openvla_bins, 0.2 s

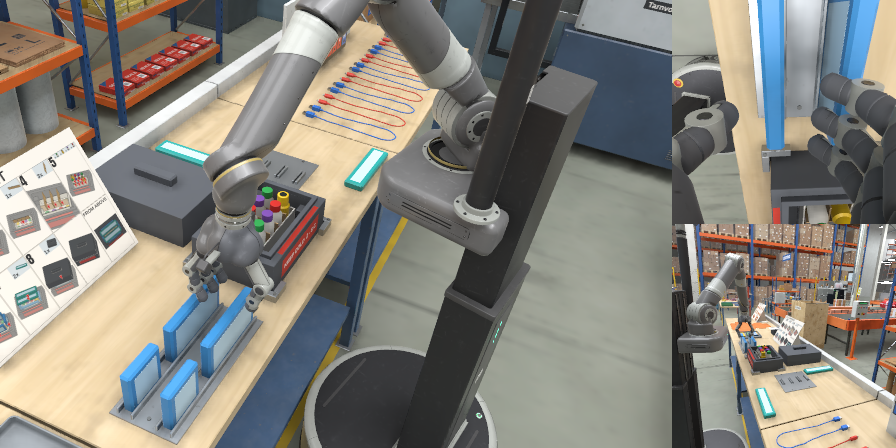R -202 126 1138, -15 76 63, -89 -38 24, 62, tips 0 -51 176, 30 38 178, 0 34 178, -30 35 178. Base. Camera 965, 12 -78 -61

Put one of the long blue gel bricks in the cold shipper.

128 139 124 130 121 123 81 128 133 128 128 128 128 128 127 128 128 126 128 128 128 128
